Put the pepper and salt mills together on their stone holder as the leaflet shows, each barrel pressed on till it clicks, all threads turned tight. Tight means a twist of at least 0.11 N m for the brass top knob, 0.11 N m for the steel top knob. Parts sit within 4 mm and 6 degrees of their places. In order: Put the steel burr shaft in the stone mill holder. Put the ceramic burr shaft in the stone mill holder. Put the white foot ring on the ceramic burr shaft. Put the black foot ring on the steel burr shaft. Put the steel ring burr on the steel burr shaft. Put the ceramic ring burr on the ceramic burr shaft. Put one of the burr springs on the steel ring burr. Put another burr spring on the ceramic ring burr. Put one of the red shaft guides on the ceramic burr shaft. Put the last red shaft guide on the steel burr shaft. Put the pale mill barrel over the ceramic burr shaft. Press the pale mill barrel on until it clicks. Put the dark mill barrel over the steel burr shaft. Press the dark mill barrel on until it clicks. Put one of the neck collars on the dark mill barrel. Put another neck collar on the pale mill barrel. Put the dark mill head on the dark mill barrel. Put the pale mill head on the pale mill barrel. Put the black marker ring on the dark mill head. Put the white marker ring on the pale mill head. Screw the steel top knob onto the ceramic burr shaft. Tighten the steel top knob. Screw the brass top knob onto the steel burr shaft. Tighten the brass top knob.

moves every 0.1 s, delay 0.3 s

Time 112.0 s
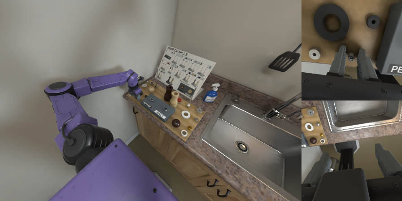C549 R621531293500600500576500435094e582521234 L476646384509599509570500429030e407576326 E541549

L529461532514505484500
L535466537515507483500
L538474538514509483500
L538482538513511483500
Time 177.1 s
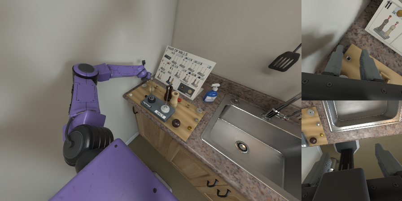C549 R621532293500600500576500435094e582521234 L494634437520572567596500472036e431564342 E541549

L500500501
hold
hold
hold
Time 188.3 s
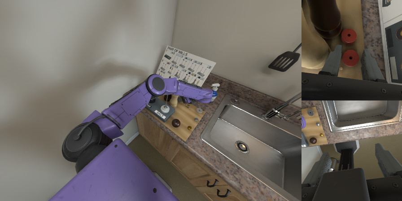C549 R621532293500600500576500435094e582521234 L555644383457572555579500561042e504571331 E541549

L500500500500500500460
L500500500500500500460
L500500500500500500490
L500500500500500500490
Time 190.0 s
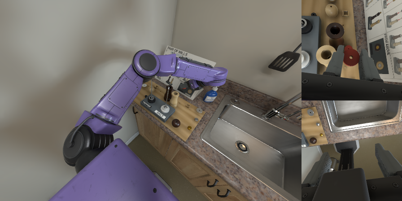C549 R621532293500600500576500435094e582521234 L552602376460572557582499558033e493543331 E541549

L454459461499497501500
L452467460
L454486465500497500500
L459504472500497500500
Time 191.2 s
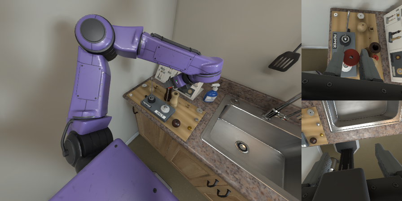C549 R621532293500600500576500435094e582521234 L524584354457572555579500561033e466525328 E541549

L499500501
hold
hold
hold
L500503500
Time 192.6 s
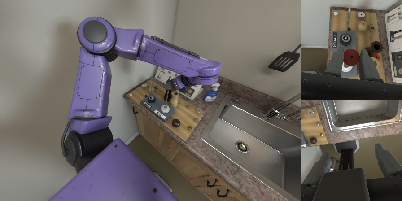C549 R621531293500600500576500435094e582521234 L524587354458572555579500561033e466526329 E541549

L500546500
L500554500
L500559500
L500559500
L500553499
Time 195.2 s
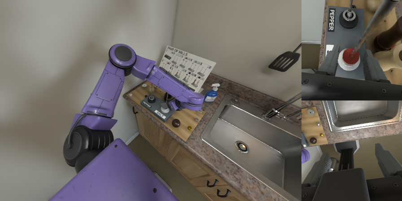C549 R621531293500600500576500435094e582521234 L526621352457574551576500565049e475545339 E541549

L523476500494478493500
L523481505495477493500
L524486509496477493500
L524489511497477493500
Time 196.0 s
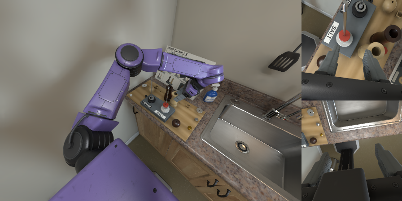C549 R621531293500600500576500435094e582521234 L541606354453587518536500593049e484545336 E541549

L521504526499479489500
L519508529499480488500
L516513531500480488500
L513517533501479488500
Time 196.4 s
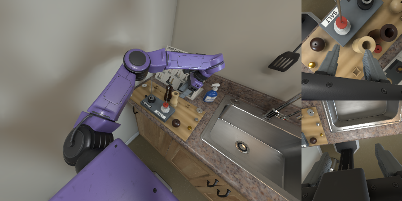C549 R621531293500600500576500435094e582521234 L548606361460592504511500599049e490549336 E541549

L509521534501478489500
L505525535502478490500
L501530534502478492500
L497534534503478493500
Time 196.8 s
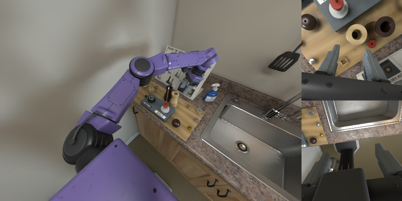C549 R621531293500600500576500435094e582521234 L553611371472596496487500599049e493557337 E541549

L492538532503477494500
L489540530503477494500
L485541524503478495500
L483539518503480495500
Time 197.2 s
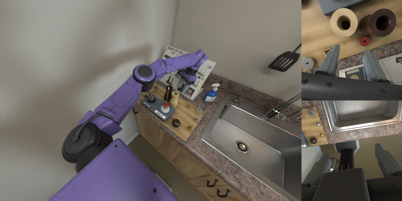C549 R621531293500600500576500435094e582521234 L553621382482598493462500593049e494566338 E541549

L485531510503485496500
L490519505502491498500
L495508501501496499500
L499502500
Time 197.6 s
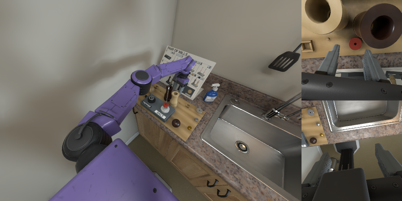C549 R621531293500600500576500435094e582521234 L548634389489599492442500581049e488573341 E541549

hold
hold
L500509500
L500518500
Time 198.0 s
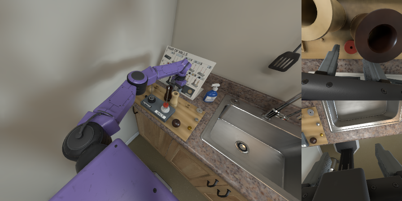C549 R621532293500600500576500435094e582521234 L547636389490599493439500579049e485574342 E541549

L500524500
L501524501
L501520501
L500515500
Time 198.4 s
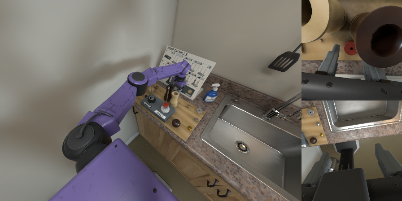C549 R621531293500600500576500435094e582521234 L547640389490599492439500579049e486576342 E541549

L500509500
hold
hold
hold
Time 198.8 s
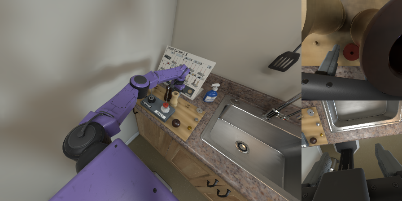C549 R621532293500600500576500435094e582521234 L547646389490599492439500579049e487579341 E541549

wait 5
L500499500500500500460
L500500500500500500460
L500500500500500500460
L500500499500500500490
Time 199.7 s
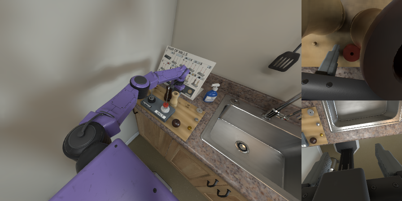C549 R621531293500600500576500435094e582521234 L547646389490599493439500579048e488579341 E541549

L502491500500502500490
L505475500500507500490
L508457501500513500500
L510443502500518500500
L509437501500522500500
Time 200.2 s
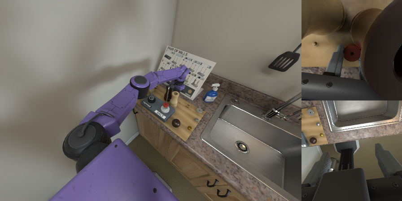C549 R621531293500600500576500435094e582521234 L547645389490599493440500580034e488578341 E541549

L507437500500524500500
L503442499500525500500
L498449498500524501500
L492457496500524501500
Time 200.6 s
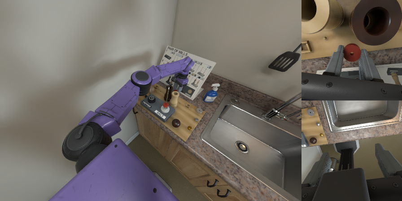C549 R621532293500600500576500435094e582521234 L550627390489599495457500590034e491568340 E541549

L487464495500524500500
L481472492500525500500
L476479490500525500500
L472485487500525500500
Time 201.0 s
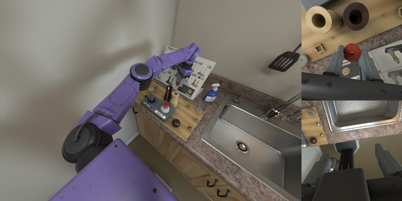C549 R621532293500600500576500435094e582521234 L549611389488599498484500599034e488559340 E541549

L468488484499525500500
L465491480499524500500
L461494476499524501500
L458498471499524501500
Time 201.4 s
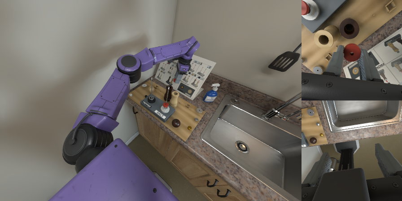C549 R621532293500600500576500435094e582521234 L542604386488599503513499599034e474554343 E541549

L454503467499525501500
L453508465499525500500
L454513467500525500500
L458518471499524500500
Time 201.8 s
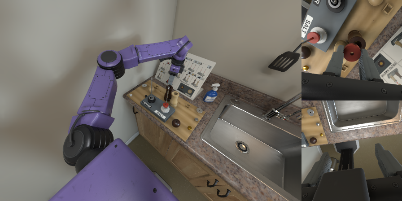C549 R621532293500600500576500435094e582521234 L529602378489599505540499592034e455552344 E541549

L462523476499524501500
L467528481499525501500
L472533484500525501500
L478539485500525500500
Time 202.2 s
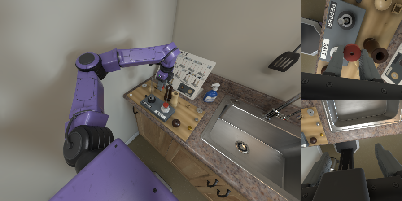C549 R621531293500600500576500435094e582521234 L515606368491599508564499577034e437556342 E541549

L483544485500524500500
L489549484500524500500
L495551484500523500500
L500547486500518500500
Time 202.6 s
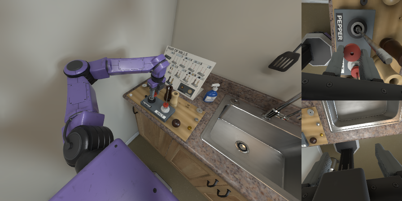C549 R621532293500600500576500435094e582521234 L505617362493599510583500555034e426562339 E541549

L502537491500512500500
L502524495
hold
hold
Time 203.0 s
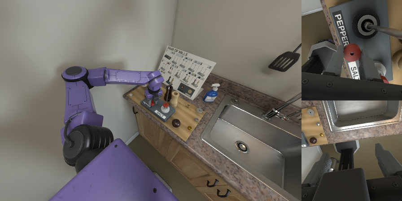C549 R621531293500600500576500435094e582521234 L504633357496599512594500534034e424567339 E541549

L499501499
hold
hold
L500500500500500500510
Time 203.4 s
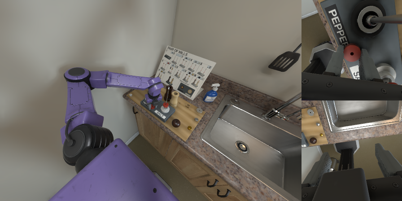C549 R621531293500600500576500435094e582521234 L504638357496599512595500530034e424567339 E541549

hold
hold
hold
L500500501
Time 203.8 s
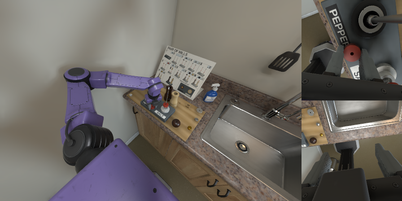C549 R621531293500600500576500435094e582521234 L504638357496599512595500531044e424567339 E541549

L499498505506500502500
L497497510512500504500
L497496509518500506500
L498496506521500506500
L499497502523500507500
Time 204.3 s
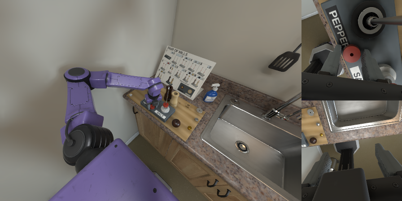C549 R621531293500600500576500435094e582521234 L503638358494598517595500531044e425567339 E541549

L500496501524501507500
L501497500524501508500
L501497499523500507500
L501498499522500507500
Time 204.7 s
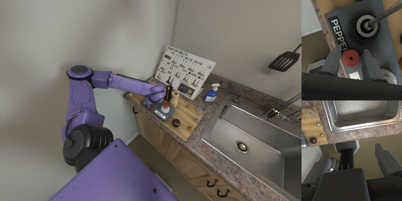C549 R621531293500600500576500435094e582521234 L503637360487591540595500530044e429564341 E541549

L501499499519500506500
L500499499513500504500
L500500499507500502500
hold
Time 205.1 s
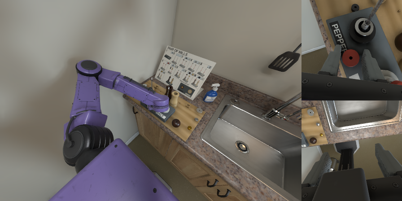C549 R621531293500600500576500435094e582521234 L503636359481576562595500530044e439560344 E541549

hold
hold
hold
L500500500500500500460
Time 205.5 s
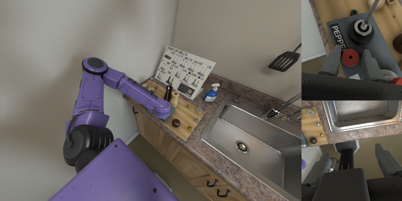C549 R621531293500600500576500435094e582521234 L503636359479572566595500530044e442559344 E541549

L500499500500500500460
L500500500500500500466
hold
L499491499
L498474496500499500500
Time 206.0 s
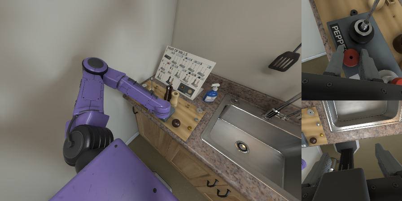C549 R621531293500600500576500435094e582521234 L503636359479572566595500530034e442559344 E541549

L497455494
L496441493500498500500
L496433496
L496430502
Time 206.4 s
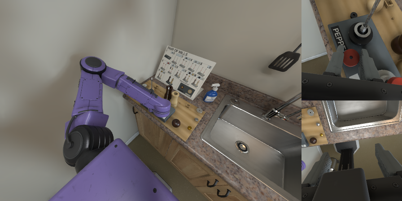C549 R621532293500600500576500435094e582521234 L503629358479572566595500530034e440557343 E541549

L497429509500500501500
L498430516500501501500
L499432522
L500434527
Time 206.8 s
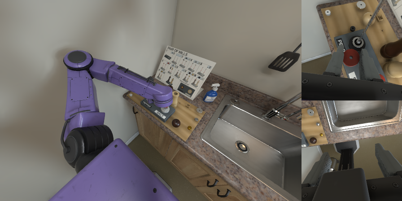C549 R621531293500600500576500435094e582521234 L501607359479572566595499531034e433549338 E541549

L501448532
L502472538
L502492535
L501502524
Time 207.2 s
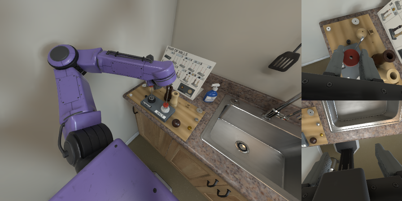C549 R621531293500600500576500435094e582521234 L501586367479572566595500531034e429543334 E541549

hold
hold
hold
hold
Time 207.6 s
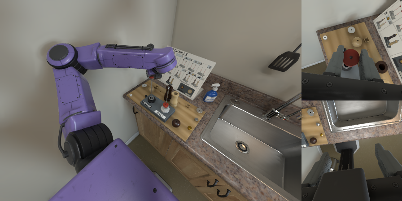C549 R621532293500600500576500435094e582521233 L502584375478572566595500531034e430543334 E541549

L501503499
L501506500
L501508500
L500507500
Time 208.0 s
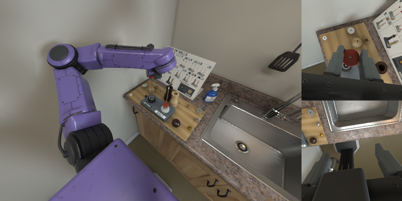C549 R621531293500600500576500435094e582521234 L502584376479572566595500531034e430544335 E541549

L500505499
hold
hold
hold
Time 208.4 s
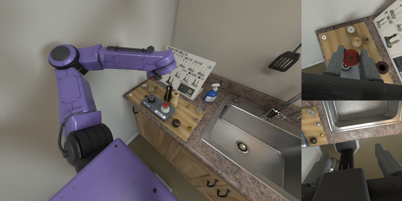C549 R621531293500600500576500435094e582521234 L502586376479572566595500531034e430544335 E541549

L500514500
L500529500
L500546500
L500554500
L500559500
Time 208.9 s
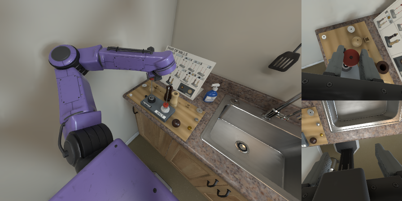C549 R621531293500600500576500435094e582521234 L502588375479572566595500531034e430546336 E541549

L500559500
L500553499
L500545499
L500533499
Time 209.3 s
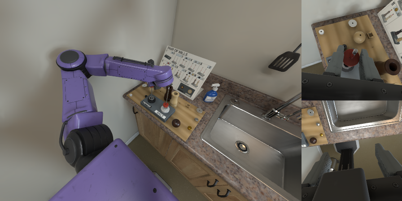C549 R621531293500600500576500435094e582521234 L502606376478572566595500531034e432552339 E541549

L500523499
L500517500
L500514500
L500509500
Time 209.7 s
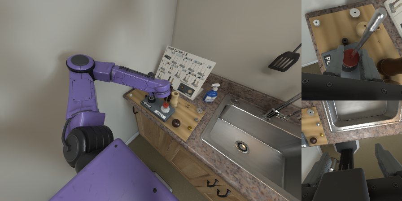C549 R621531293500600500576500435094e582521234 L502620375478572566595500531034e434556341 E541549

hold
hold
hold
hold
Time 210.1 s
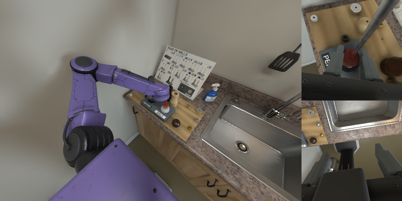C549 R621531293500600500576500435094e582521234 L502625376479572566595500531034e435557342 E541549

L500500500500500500516
hold
hold
hold
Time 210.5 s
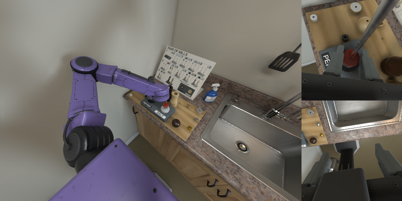C549 R621531293500600500576500435094e582521234 L502625376479572566595500531036e435557342 E541549

L499491499500502500525
L497475499499504500500
L496456497499506499500
L497442494498507499500
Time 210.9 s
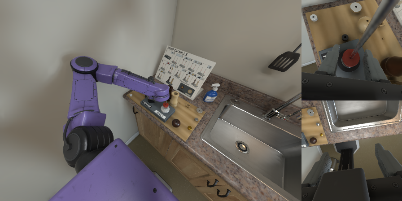C549 R621531293500600500576500435094e582521234 L502625376479572566595500530064e435557342 E541549

L504436489499507499500
L515435484500507500500
L528441479500506501500
L541448476499506501500
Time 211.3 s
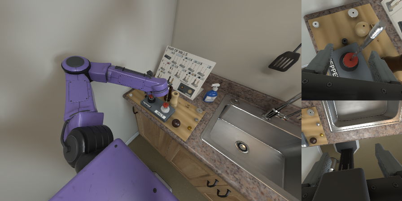C549 R621531293500600500576500435094e582521234 L501611374484573566597500524075e427554337 E541549

L551460479497505500500e544470503
L561474486496505499500
L565491495
L566507505500500500500
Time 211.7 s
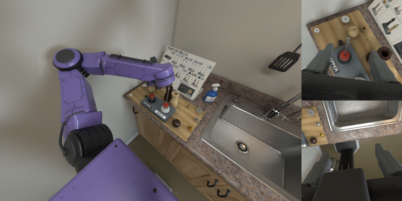C549 R621531293500600500576500435094e582521234 L510592368488573567599500517075e435543337 E541549

L560525512503499500500
L550542515505499500500
L535552515505500500500
L519556512503502500500
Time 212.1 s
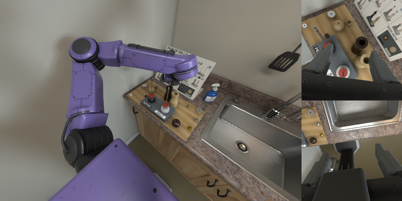C549 R621531293500600500576500435094e582521234 L531588366490575565599501515075e456539339 E541549

L507547509
L501530505
L499514502
hold
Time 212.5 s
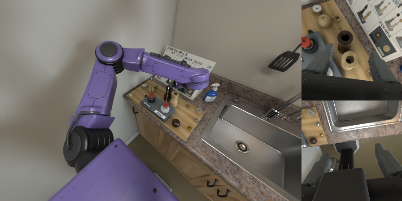C549 R621532293500600500576500435094e582521234 L542604371489572569599501515075e467546342 E541549

hold
hold
L500509501
L499518501
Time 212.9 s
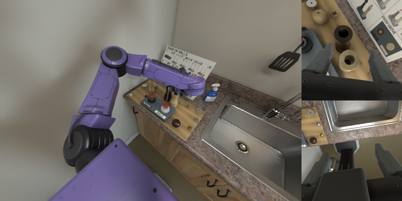C549 R621531293500600500576500435094e582521234 L542610372490572569599500514075e467548342 E541549

L499525501
L499524501
L500520500
L500515500
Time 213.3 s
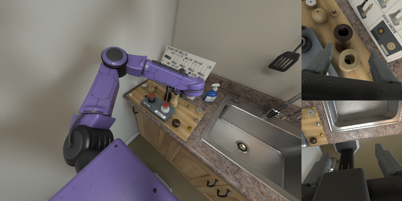C549 R621531293500600500576500435094e582521234 L542613372490572569599500514075e468550343 E541549

L500509500
hold
hold
hold
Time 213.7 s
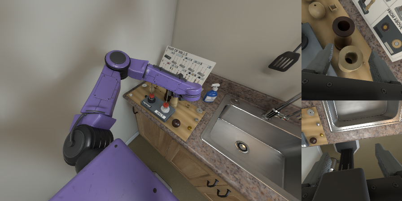C549 R621531293500600500576500435094e582521234 L542619372490572569599500514075e469553344 E541549

L500500500500501499460
L500500500500501499460
L500500500500500500460
L500500500500500500460
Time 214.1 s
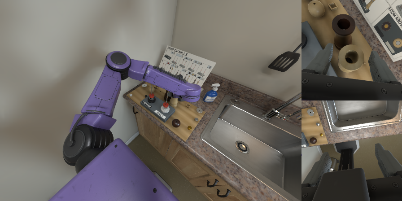C549 R621531293500600500576500435094e582521234 L542620372491572569599500513075e469553344 E541549

L500498499500500500490
L501485497500500500490
L502469495500499500490
L504452493
L504443491500498500500
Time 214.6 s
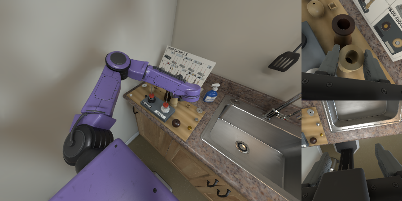C549 R621531293500600500576500435094e582521234 L542620372491572569599500513049e468553344 E541549

L504438489
L503436489500498500500
L502436489500498500500
L500435490
